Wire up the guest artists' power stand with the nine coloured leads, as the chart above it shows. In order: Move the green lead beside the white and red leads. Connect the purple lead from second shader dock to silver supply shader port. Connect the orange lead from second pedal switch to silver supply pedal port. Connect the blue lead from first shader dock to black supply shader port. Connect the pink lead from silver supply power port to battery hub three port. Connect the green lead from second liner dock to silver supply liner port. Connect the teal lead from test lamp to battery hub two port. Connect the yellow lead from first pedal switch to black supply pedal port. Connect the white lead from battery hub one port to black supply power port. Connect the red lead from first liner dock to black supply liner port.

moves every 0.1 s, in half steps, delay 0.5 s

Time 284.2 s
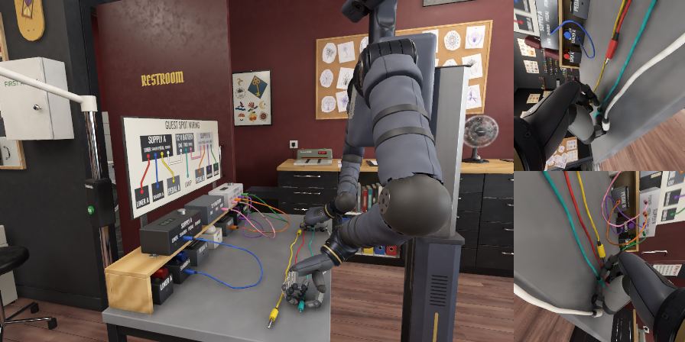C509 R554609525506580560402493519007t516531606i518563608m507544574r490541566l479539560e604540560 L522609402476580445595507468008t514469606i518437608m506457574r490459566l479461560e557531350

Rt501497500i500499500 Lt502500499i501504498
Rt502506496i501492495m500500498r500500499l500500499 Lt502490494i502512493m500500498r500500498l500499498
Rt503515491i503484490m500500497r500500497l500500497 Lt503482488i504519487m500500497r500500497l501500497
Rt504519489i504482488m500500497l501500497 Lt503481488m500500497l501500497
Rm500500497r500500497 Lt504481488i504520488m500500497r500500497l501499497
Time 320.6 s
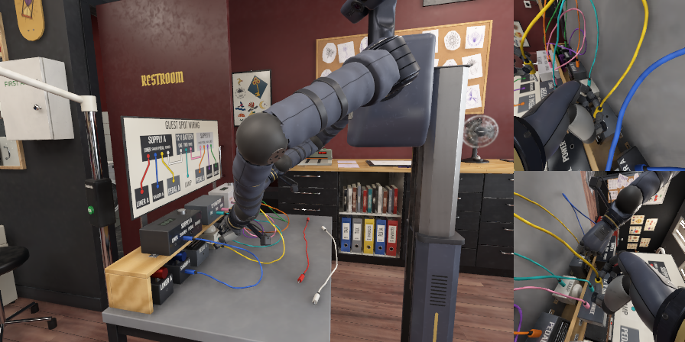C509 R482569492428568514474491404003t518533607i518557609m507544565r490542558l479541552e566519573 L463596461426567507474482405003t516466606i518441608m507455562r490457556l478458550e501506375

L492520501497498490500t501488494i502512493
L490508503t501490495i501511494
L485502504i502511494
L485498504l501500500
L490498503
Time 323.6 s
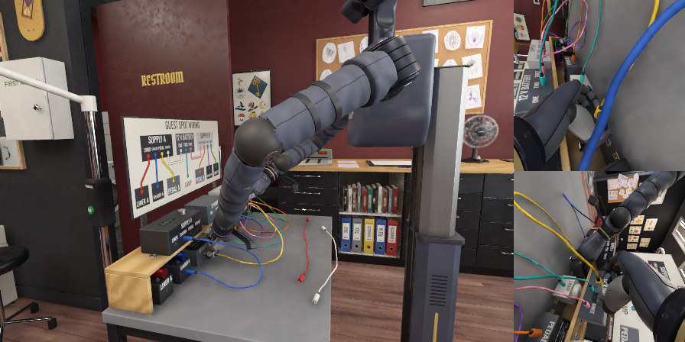C509 R483569492428568514474492404003t517533607i518557609m507544565r490542558l479541552e566519573 L457604464440578514472496404003t519466606i519442608m507455563r490457556l478458551e502511380

L486498500493498505500
L484498500518500498500
L482498500533500495500
L480498498533498496500
L480498496520498498500
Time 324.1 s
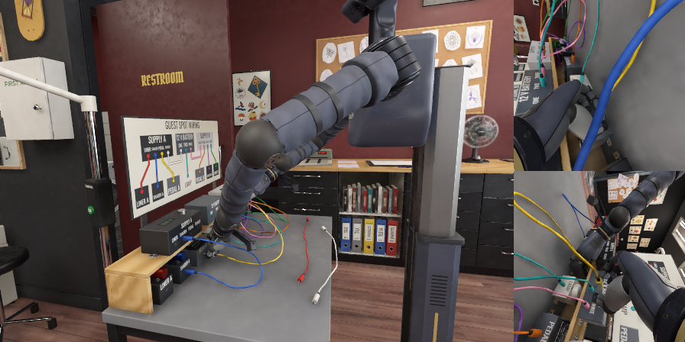C509 R483569492428568514473491404003t517533607i518557609m507544565r490542558l479541552e566519573 L456604463436576506472484405003t519466606i519442608m507455563r490457556l478458551e497506385

hold
hold
hold
Lt499477484i504521485
R498500498 L490498497500498502500
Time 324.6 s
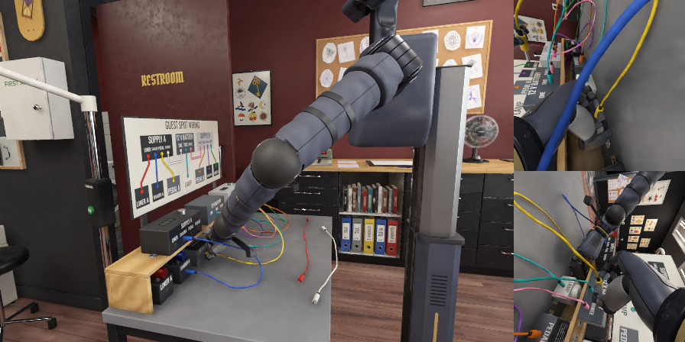C509 R483569492428568514474492404003t517533607i518557609m507544565r490542558l479541552e566519573 L456604464438576522472505404002t519466606i519442607m507455563r490457556l478458551e509519377

L490498497500498504500
L490498497499498508500
R500500502 L488498499493500509500
L486498500487500511500
L484496502481500510500
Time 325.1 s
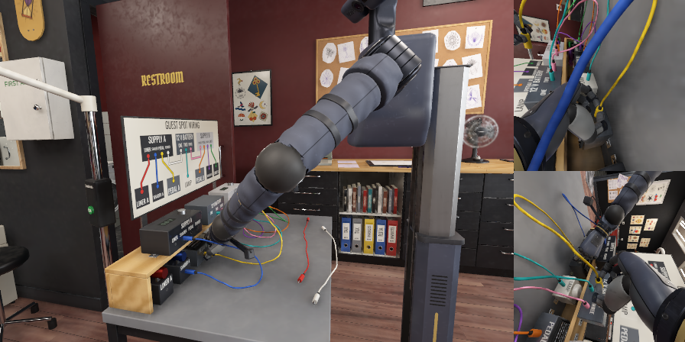C509 R482569492428568514474491404003t517533607i518557609m507544565r490542558l479541552e566519573 L455604464438575522472505404002t518465606i519442608m507455563r490457556l478458551e509520377

L481496504477498508500
L482496502481498506500
L484496500487500505500i504523483
L484496500492500503500
hold
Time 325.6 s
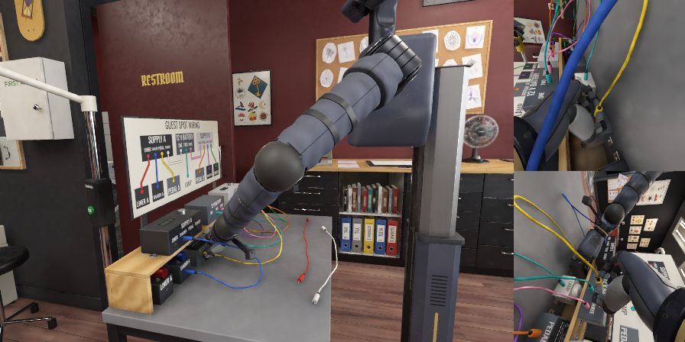C509 R483569492428568514474492404003t517533607i518557609m507544565r490542558l479541552e566519573 L454604463433572516472495404002t517465606i519441608m507455563r490457556l478458551e506517378

hold
Rt501505497i501495498r500500499
L486496498t501483491i503518488
L490498499t500494497i501507497
L494498499t500501500i500499500
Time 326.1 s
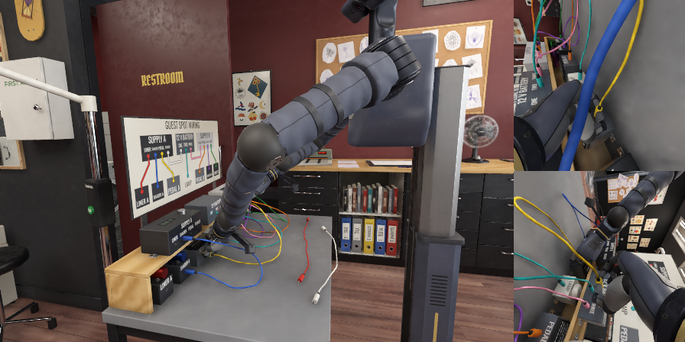C509 R483569492428568514474491404003t517533607i518557609m507544565r490542558l479541552e566519573 L454604463431572508472484405002t517465606i519441609m507455563r490457556l478458551e500510384

L498498500t500502500i500498500
L500500498t500504500i500497500
L504498498t500504501i500496500
L508494499t500502500
L519482496i499498500m500501502r500501502l500501501
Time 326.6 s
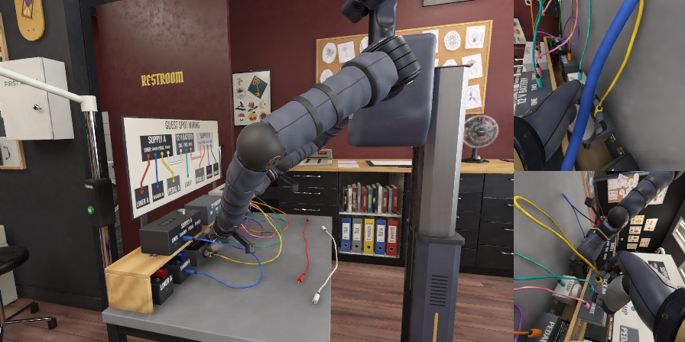C509 R482569492428568514474491404003t517533607i519558609m507544565r490542558l479541552e566519573 L454604464430571508473484405003t517466606i519440609m507455563r490457556l478458551e500510383

L533474492i499500499m500501505r500502503l501502503
L558470482t501500500m500500506r500502506l501502506
R499498494 L579470472m500500506e510478449
R495498475 L590466466m500500505e516480443
R487498452 L592464464t500500501m500501504r500500502l500500502e520480442
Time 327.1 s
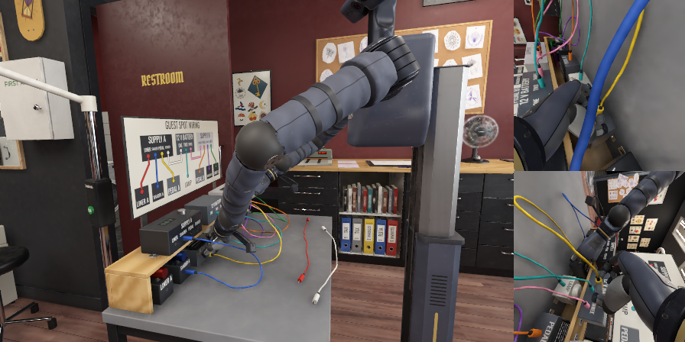C509 R482569492428568514473491404003t517533607i519558609m507544565r490542558l479541552e566519573 L456602463430571508473484405009t517469606i519436609m507455564r490457556l478459551e500508382

R478498425 L589462461502498500500r500500502e526484443
R470498406 L579462454502494500500r500500502l500500502e533488439
R469498396 L557470442506486501500m500500501r500500502e544492432
R469498396 L530480427508478503500
R471498396t501505497i501494497 L504490412510472503500r500501501
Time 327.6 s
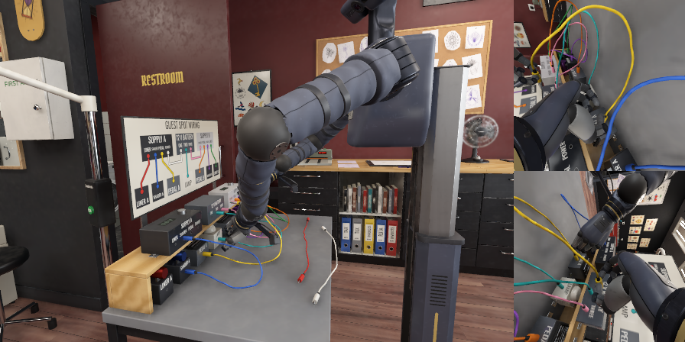C509 R480569486428568514473491404003t517533606i519558609m507544565r490542557l479541552e563521570 L478592455430571508473484405008t518470606i518436608m507456573r490459563l479461558e503503368

R471498400t501506497i501493496m500500499r500501499l500501499e451508412 L488498402510468503500r500501501
R467500416t500507497i501492496e458500423 L479500397510468503500
R463502438t501508496i502491496m500501498 L477500397511468505500
R458504463t501509496i502491495 L477500397511468505500
R458506483498500500500r499500499 L479500399510468503500
